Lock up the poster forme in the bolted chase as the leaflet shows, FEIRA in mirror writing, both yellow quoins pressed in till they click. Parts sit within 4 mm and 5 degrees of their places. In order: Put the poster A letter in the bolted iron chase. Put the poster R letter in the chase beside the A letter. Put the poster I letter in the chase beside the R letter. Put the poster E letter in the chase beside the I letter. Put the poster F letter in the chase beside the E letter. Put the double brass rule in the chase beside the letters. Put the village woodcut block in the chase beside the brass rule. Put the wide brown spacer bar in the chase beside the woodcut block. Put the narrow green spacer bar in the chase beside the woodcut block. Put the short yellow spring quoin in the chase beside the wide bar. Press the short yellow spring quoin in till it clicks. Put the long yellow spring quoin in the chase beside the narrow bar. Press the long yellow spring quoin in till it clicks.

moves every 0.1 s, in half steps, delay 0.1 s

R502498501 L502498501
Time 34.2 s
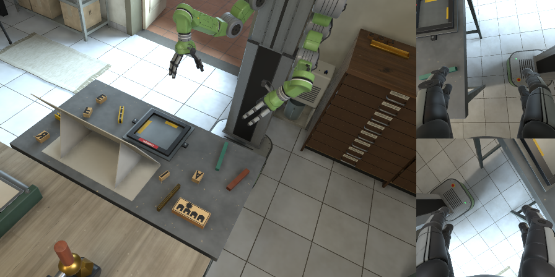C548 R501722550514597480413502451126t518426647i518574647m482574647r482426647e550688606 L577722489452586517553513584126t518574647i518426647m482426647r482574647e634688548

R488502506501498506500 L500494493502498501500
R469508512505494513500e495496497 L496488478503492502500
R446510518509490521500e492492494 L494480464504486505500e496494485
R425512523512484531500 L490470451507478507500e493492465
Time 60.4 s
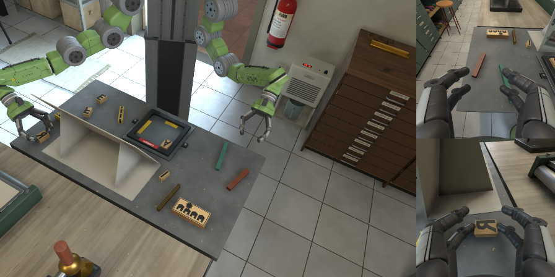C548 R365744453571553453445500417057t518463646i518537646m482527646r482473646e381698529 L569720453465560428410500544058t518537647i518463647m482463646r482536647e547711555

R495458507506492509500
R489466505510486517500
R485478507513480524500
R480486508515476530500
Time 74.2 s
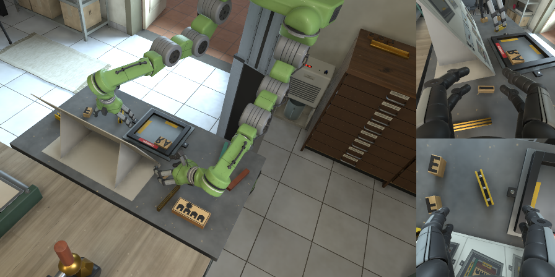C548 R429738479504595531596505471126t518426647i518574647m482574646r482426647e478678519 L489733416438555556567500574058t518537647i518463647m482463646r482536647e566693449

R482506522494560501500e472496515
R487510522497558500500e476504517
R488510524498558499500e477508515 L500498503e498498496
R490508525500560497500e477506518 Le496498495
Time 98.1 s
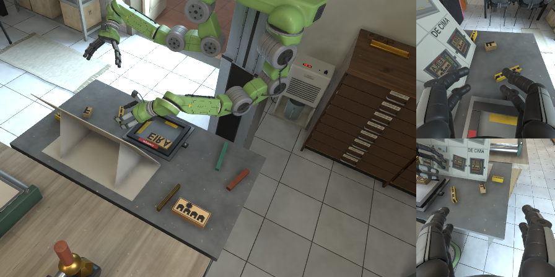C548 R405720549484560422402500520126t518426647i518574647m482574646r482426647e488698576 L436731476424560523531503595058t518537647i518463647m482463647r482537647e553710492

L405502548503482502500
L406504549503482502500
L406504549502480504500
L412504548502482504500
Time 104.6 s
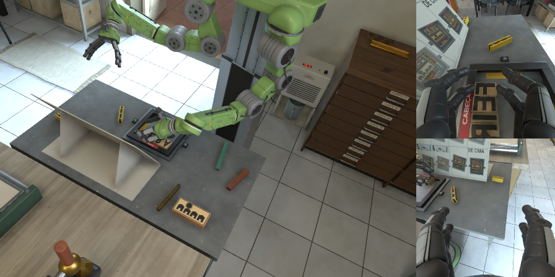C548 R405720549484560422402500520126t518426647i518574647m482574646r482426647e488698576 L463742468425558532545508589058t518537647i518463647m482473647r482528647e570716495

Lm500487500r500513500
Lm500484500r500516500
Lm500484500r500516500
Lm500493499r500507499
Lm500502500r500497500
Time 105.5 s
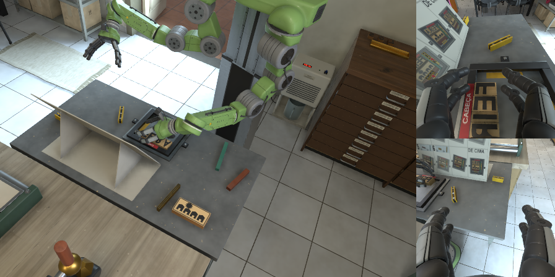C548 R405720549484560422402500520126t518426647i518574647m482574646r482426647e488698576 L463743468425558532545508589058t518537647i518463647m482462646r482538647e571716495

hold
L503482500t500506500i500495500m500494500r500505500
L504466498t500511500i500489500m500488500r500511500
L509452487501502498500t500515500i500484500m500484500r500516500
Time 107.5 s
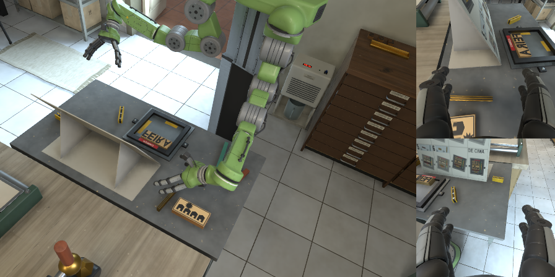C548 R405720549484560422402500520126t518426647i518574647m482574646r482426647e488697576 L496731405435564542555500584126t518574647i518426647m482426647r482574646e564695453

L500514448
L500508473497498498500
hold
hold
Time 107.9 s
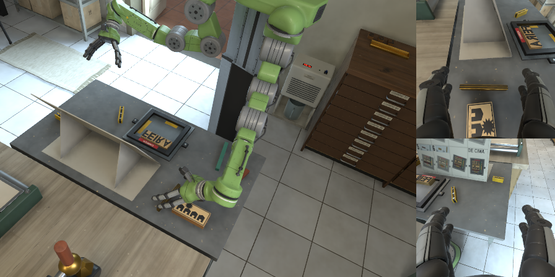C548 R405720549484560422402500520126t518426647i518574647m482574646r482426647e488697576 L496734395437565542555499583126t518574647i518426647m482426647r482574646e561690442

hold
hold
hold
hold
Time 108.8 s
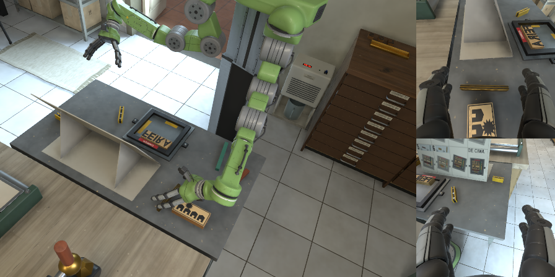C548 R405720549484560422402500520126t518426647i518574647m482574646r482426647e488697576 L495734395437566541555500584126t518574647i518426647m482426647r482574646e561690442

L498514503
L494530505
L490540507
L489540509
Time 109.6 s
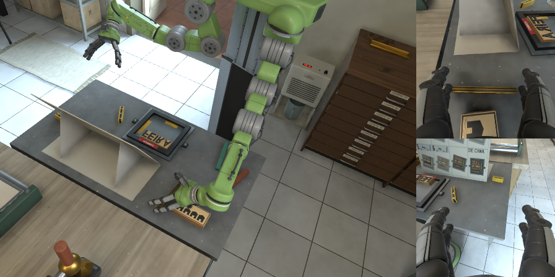C548 R405720549484560422402500520126t518426647i518574647m482574646r482426647e488697576 L492745397437565542555500584126t518574647i518426647m482425647r482574646e559695443

Lm500501500
hold
L502498501
Lm500501500
Lr500496500
Lm500504500r500483505
Lm500518505r500477506
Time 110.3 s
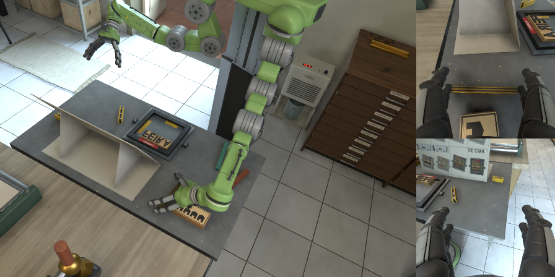C548 R405720549484560422402500520126t518426647i518574647m482574646r482426647e488697576 L492745397437566541555500584126t518574647i518426647m482426646r482571647e559695443

Lm500523506r500477505
Lr500477504
Lm500522505
Lr500477504
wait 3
L502484501
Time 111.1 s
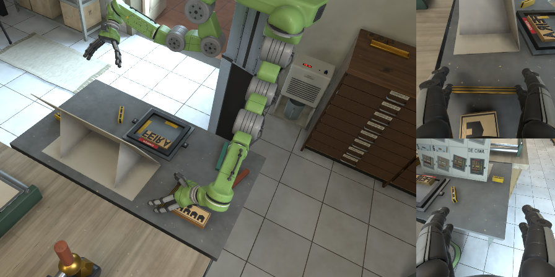C548 R405720549484560422402500520126t518426647i518574647m482574646r482426647e488697576 L492745397437566542555500584126t518574647i518426647m482428647r482567649e559695443

L500470503
L499452504
L499442509497496500500
L494434518497488500500
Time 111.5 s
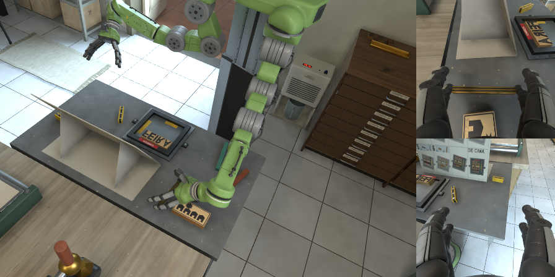C548 R405720549484560422402500520126t518426647i518574647m482574646r482426647e488697576 L492739398437566541554500584126t518574647i518426647m482428647r482567649e559694444

L491428530500480500500
L487426542500472500500e512520563
L484426550498468499500
L482430556500464497500
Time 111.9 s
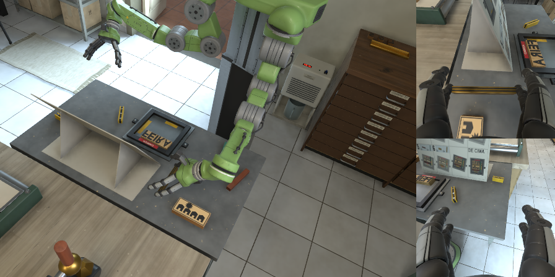C548 R406720549484560422402500520126t518426647i518574647m482574646r482426647e488697576 L489724404431567528539501592126t518574647i518426647m482428647r482567649e562696454

L480434559500462497500
L482442560500462497500
L480448562500464497500
L479454564500464497500
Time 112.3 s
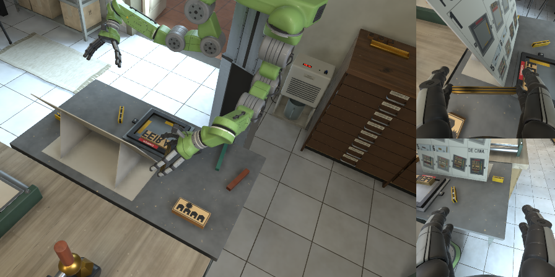C548 R405720549484560422402500520126t518426647i518574647m482574646r482426647e488698576 L485711416428569507511502599126t518574647i518426647m482428647r482567649e565699471

Re501500498 L476462564500462497500e501518557
L468472566501462496500e495522548
Re497502500 L461482565501462496500e490516542
L448500566501464496500e487512542
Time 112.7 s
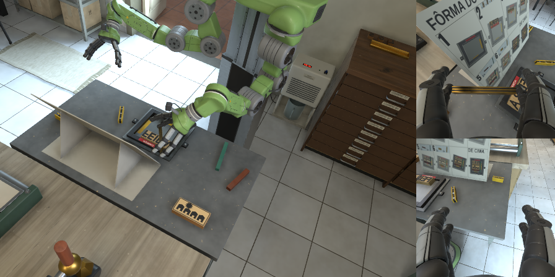C548 R405720549484560422402500520126t518426647i518574647m482574646r482426647e488698576 L479705429431571486483502599126t518574647i518426647m482428647r482567649e565703484

Re500498500 L438516566501464498500e482514539
L437536568499462502500
L441548569497462505500
L445560571497462505500
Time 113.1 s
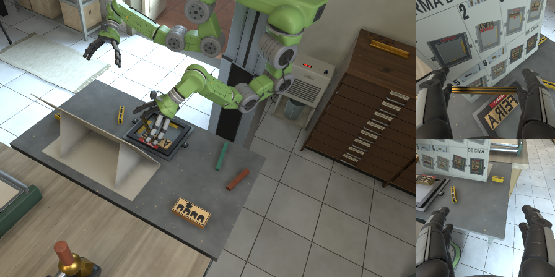C548 R405720549484560422402500520126t518426647i518574647m482574646r482426647e488698576 L466710443438571468456503590126t518574647i518426647m482428647r482567649e562706492

L445564571495462507500
L447564568495466507500
L454560561494470505500
L464550548495474504500
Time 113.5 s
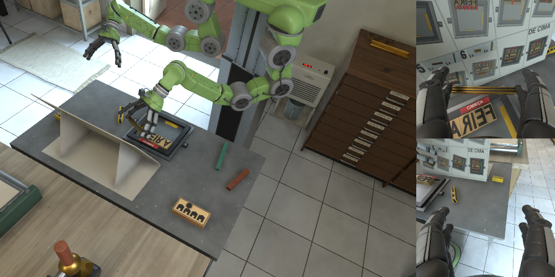C548 R405720549484560422402500520126t518426647i518574647m482574646r482426647e488698576 L454723457446568450434503575126t518574647i518426647m482428647r482567649e559711499

L475536536498482503500
L489516519498490503500
L500504507
hold
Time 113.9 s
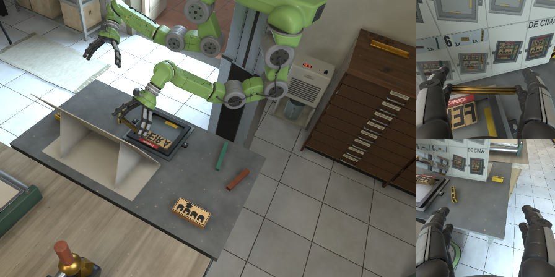C548 R405720549484560422402500520126t518426647i518574647m482574646r482426647e488698576 L449730463451565442425503566126t518574647i518426647m482428647r482567649e553712503

hold
hold
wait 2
L506496499
hold
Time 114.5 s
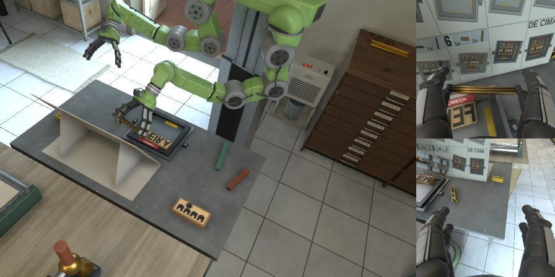C548 R405720549484560422402500520126t518426647i518574647m482574646r482426647e488698576 L449730463451565442426503567126t518574647i518426647m482428647r482567649e554712503

hold
L503498500
L503498500501500498500
B497498505
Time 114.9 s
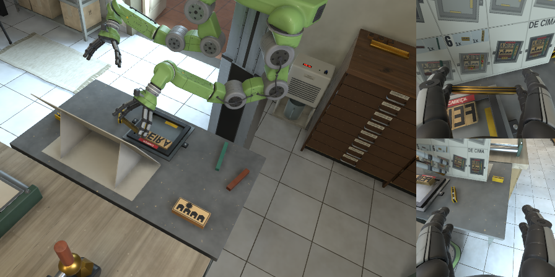C548 R405720549484560422402500520126t518426647i518574647m482574646r482426647e488698576 L449730462451565442426503567126t518574647i518426647m482428647r482567649e554712503

B489492518
B477484536
L504494508499500502500 B467477551
B462473560
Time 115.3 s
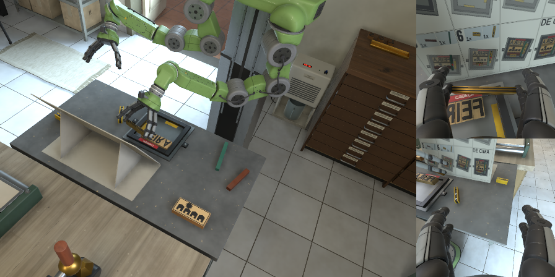C548 R407720544490561421401500513126t518426647i518574647m482574646r482426647e487698578 L457731461456566439421503561126t518574647i518426647m482428647r482567649e557712508

B461472561
B465475554
L499502494 B474482542
B486490525
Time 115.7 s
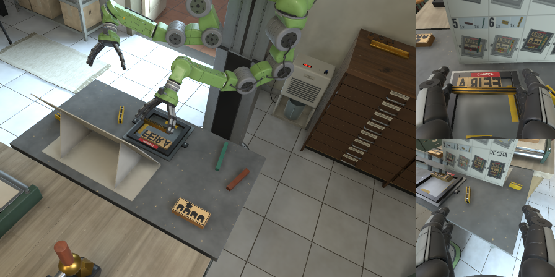C548 R412719541503560420400500496126t518426647i518574647m482574646r482426647e485698585 L475729467466565432412503547126t518574647i518426647m482428647r482567649e566712528

L503502490
hold
hold
hold
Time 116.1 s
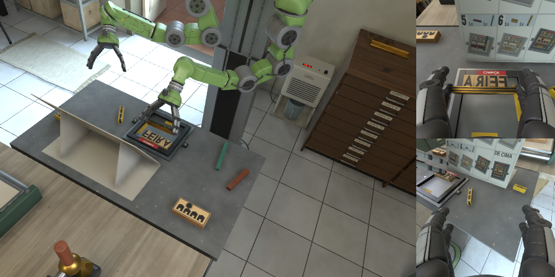C548 R412720537505561421400500494126t518426647i518574647m482574646r482426647e485698586 L478730465468565431411503545126t518574647i518426647m482428647r482567649e568712532

hold
hold
hold
hold
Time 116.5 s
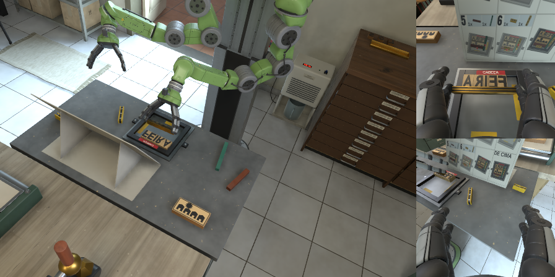C548 R412720538505560420400500494126t518426647i518574647m482574646r482426647e485698586 L477730466468565431411503545126t518574647i518426647m482428647r482567649e567712532

hold
hold
L499516504
L497536508500502500500
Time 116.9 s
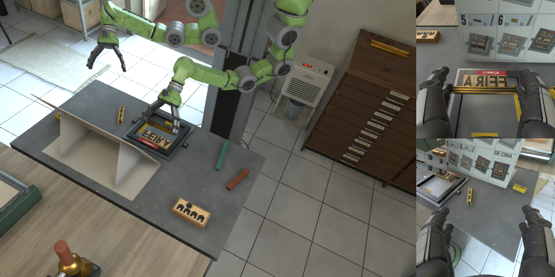C548 R412720537505560420400500494126t518426647i518574647m482574646r482426647e485698586 L477730466468565431411503545126t518574647i518426647m482428647r482567649e567712532

L498546506
L502540501
L504532501
L504522501
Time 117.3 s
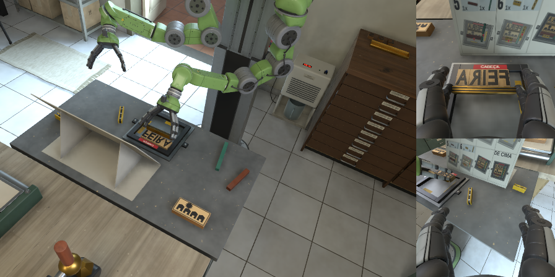C548 R412720538505560420400500494126t518426647i518574647m482574646r482426647e485698586 L477740466468565432411503545126t518574647i518426647m482428647r482567649e569714533

L505512496
L505506489
hold
L504500498
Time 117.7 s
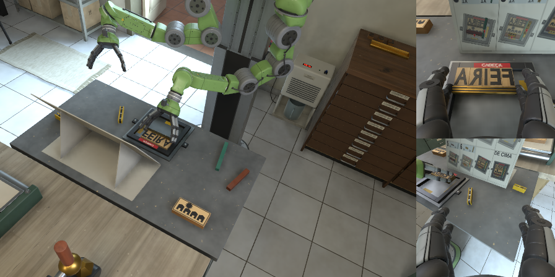C548 R412720538505560420400500494126t518426647i518574647m482574646r482426647e485698586 L477743465468565432411503545126t518574647i518426647m482429647r482567648e569715533

hold
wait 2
Lm500494498r500503500
Lm500493498r500501501
Lr500499502
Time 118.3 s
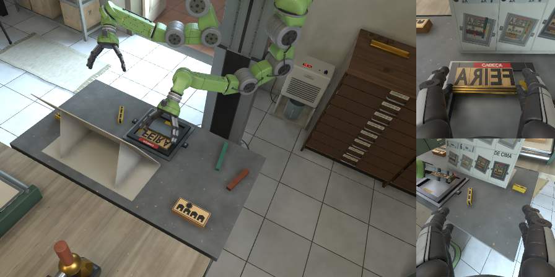C548 R412720538505560420400500494126t518426647i518574647m482574646r482426647e485698586 L477743465468565432411503545126t518574647i518426647m482428647r482569648e569715532

L503502500r500499502
Lm500501500r500501500
Lm500502501r500504499
Lm500502501r500505497
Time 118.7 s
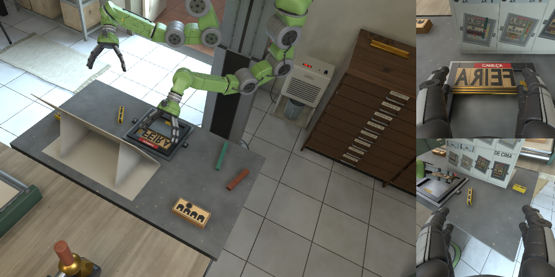C548 R412720538505560420400500494126t518426647i518574647m482574646r482426647e485698586 L477743465468565432411503545126t518574647i518426647m482423645r482573649e569715532

Lr500505497
Lr500505497
Lr500509495
hold
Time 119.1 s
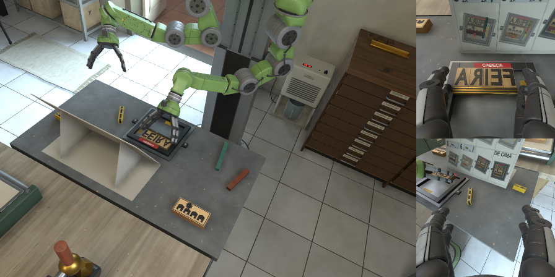C548 R412720538505560420400500494126t518426647i518574647m482574646r482426647e485698586 L477743465468565432411503545126t518574647i518426647m482425646r482577647e569715532

Lr500508495
L502496501m500501501r500493502
L502482501r500492503
L504466501r500495501
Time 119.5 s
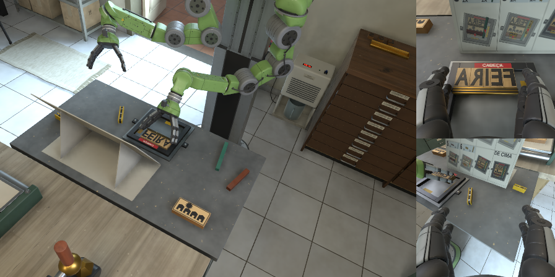C548 R412720538505560420400500494126t518426647i518574647m482574646r482426647e485698586 L477743465468566432411503545126t518574647i518426647m482425646r482577647e569715532

L515458489503498500500m500501500r500499498
L526456474508496499500r500503497
L544462452513494495500
L558474436519492491500
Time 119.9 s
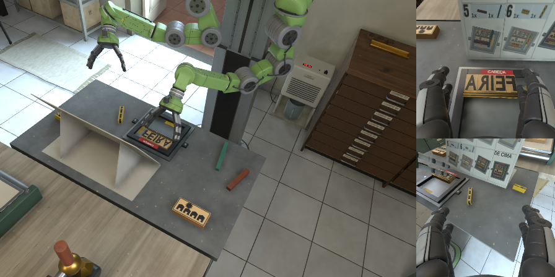C548 R412720538505560420400500494126t518426647i518574647m482574646r482426647e485698586 L480734461469568434410502544126t518574647i518426647m482426647r482572648e569713531

L569486424521490491500
L572494419523490492500
L575498418523490492500
L574500420523490492500
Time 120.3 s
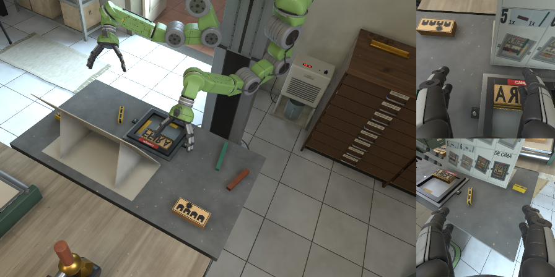C548 R412720538505560420400500494126t518426647i518574647m482574646r482426647e485698586 L495733445478580444408502538126t518574647i518426647m482426647r482574647e568708523

L574502420523490492500
L574502420523490492500
L575504418523490495500
L575504418523490495500
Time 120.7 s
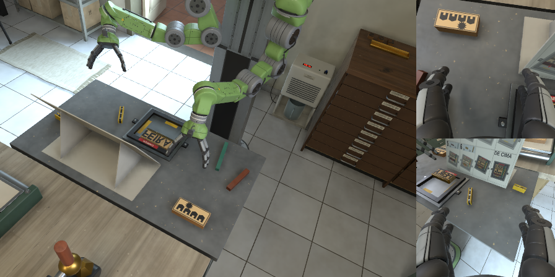C548 R412720538505560420400500494126t518426647i518574647m482574646r482426647e485698586 L510733428487589457405501532126t518574647i518426647m482426647r482574647e567702511

L574504420523490495500
L574504423522490493500
L572504426521490495500
L566504431520492497500
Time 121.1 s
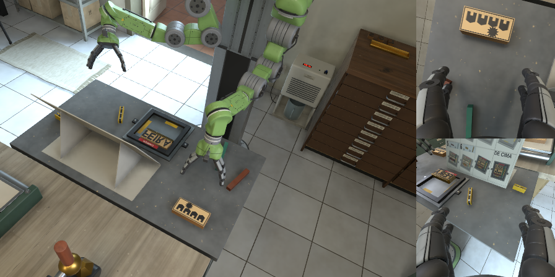C548 R412720538505560420400500494126t518426647i518574647m482574646r482426647e485698586 L526735411493596473403500525126t518574647i518426647m482426647r482574647e567692495

L553502447514494498500
L538500463510496497500
L520500482
L508498496500498500500
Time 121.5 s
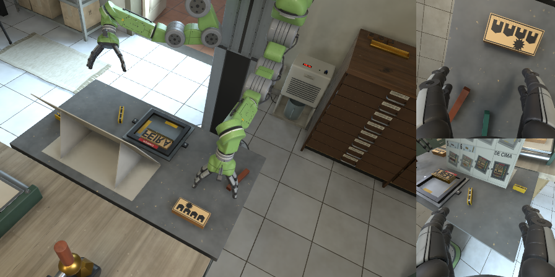C548 R412720537505560420400500494126t518426647i518574647m482574646r482426647e485698586 L535736400496599483402500521126t518574647i518426647m482426647r482574647e569683482

hold
L500498503
hold
hold
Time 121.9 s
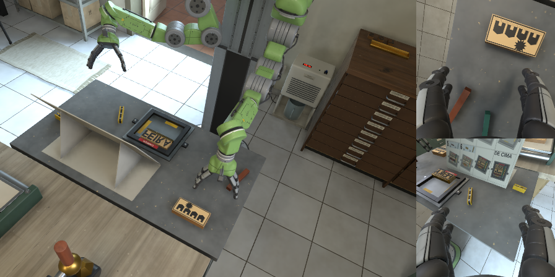C548 R412720538505560420400500494126t518426647i518574647m482574646r482426647e485698586 L535736400496598483402500521126t518574647i518426647m482426647r482574647e569683481

hold
L500500503
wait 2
L502498501
hold
B501504497
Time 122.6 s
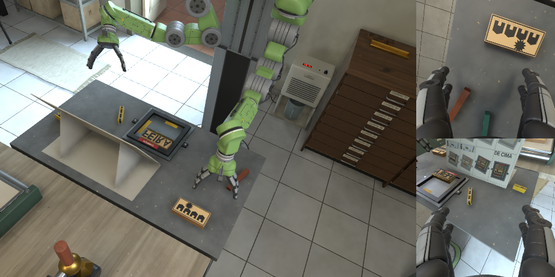C548 R412720538505560420400500494126t518426647i518574647m482574646r482426647e485698586 L535736400496598483402500521126t518574647i518426647m482426647r482574647e569683481

B504514487
B509528474
B514541462
B518551454
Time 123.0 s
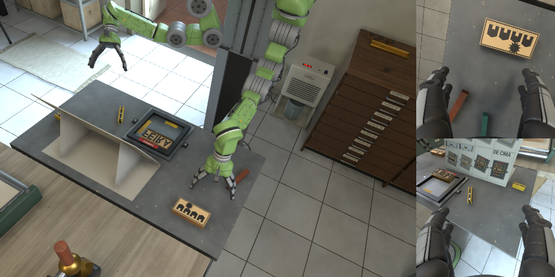C548 R415720541501560420400501499126t518426647i518574647m482574646r482426647e493698583 L531736397496598483403500526126t518574647i518426647m482426647r482574647e570683473

B519555451
B519555451
B517549455
B514539463
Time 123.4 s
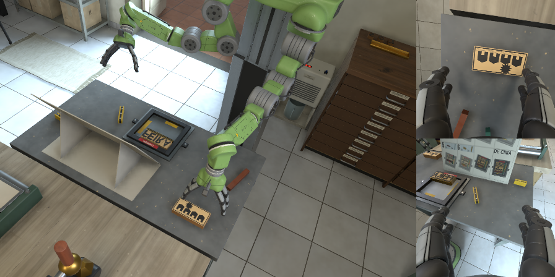C548 R428719541491561421401500511126t518426647i518574647m482574646r482426647e506698577 L524737384493598484407500537126t518574647i518426647m482426647r482574647e571683459

B508525476
B503511490
hold
hold
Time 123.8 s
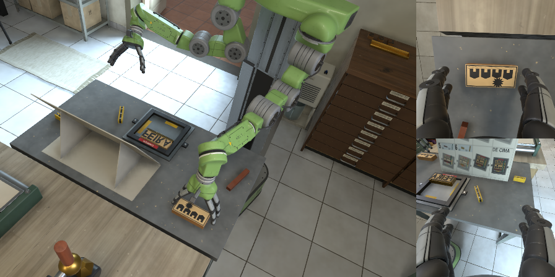C548 R433719543485561422402500519126t518426647i518574647m482574646r482426647e515698572 L518737379492598485410500545126t518574647i518426647m482426647r482574647e570683450

hold
hold
hold
hold
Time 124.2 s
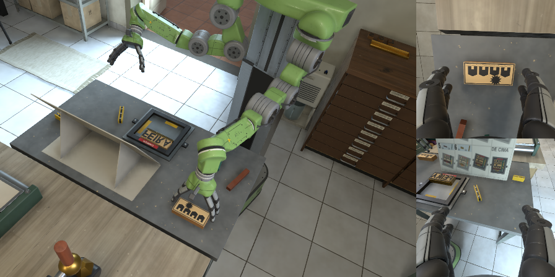C548 R433720544485560422402500519126t518426647i518574647m482574646r482426647e515698573 L517736380492598484410500544126t518574647i518426647m482426647r482574647e570683450

hold
hold
hold
hold
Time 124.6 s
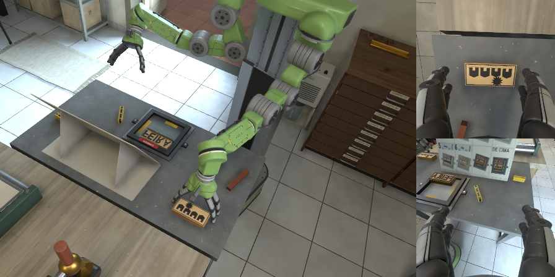C548 R433720544485560422402500519126t518426647i518574647m482574646r482426647e515698572 L517736380492598484410500544126t518574647i518426647m482426647r482574647e570683450

L493514500
L483528500500502500500
L482538497
L487540494
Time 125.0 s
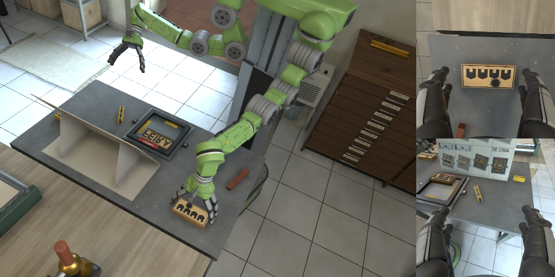C548 R433720544485560422402500519126t518426647i518574647m482574646r482426647e515698572 L516739380492598484411500545126t518574647i518426647m482426647r482574647e569683449

L494536491
L497528490
L501516496
hold
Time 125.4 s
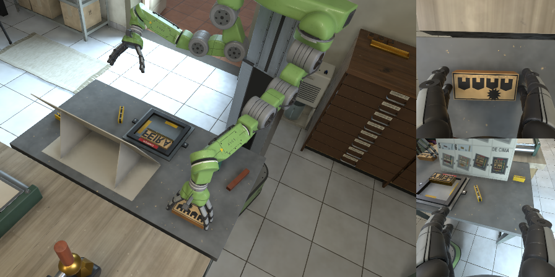C548 R433720544485560422402500519126t518426647i518574647m482574646r482426647e515698572 L513747378493599485411500545126t518574647i518426647m482426647r482574647e567684447

hold
L502498501
Lm500502499r500498499
Lm500509502r500491502
Lm500523506r500477506
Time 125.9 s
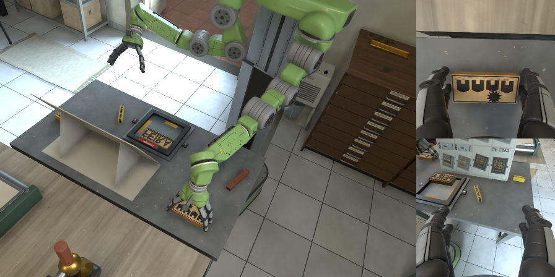C548 R433720544485560422402500519126t518426647i518574647m482574646r482426647e515698572 L513748378492598484411500545126t518574647i518426647m482427647r482573647e567685448

Lm500523505r500477505
Lm500523505r500477505
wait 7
L504500501
hold
hold
hold
L504486501
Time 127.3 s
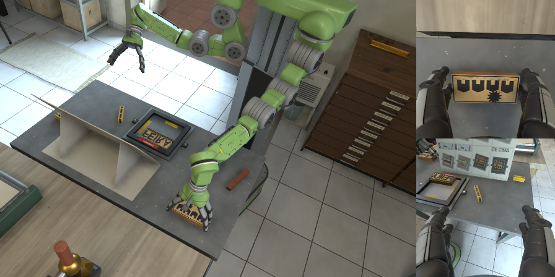C548 R433720544485560422402500519126t518426647i518574647m482574646r482426647e515698572 L513748378492598484411500545126t518574647i518426647m482431648r482569648e567685447

L503472502500502500500
L500456503
L499448504500504500500
L492442511499512502500
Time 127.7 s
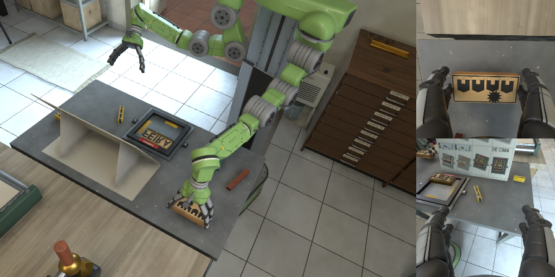C548 R433720544485560422402500519126t518426647i518574647m482574646r482426647e515698572 L513742378492598484411500546126t518574647i518426647m482431648r482569648e567683448

L485440521499522502500
L480440532499530502500
L476442537498536503500
L473446542498542503500
